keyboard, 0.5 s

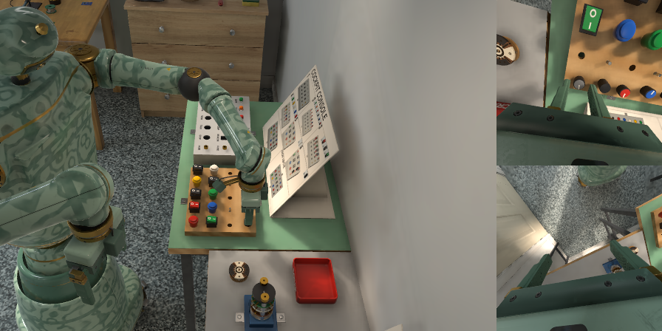R -223 710 473, 0 100 0, 26 0 97, 110. L 52 931 812, 0 100 1, -2 -1 100, 35. Base. Camera 969, 4 68 73, 100 -5 0

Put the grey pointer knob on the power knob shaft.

L> d1 f18
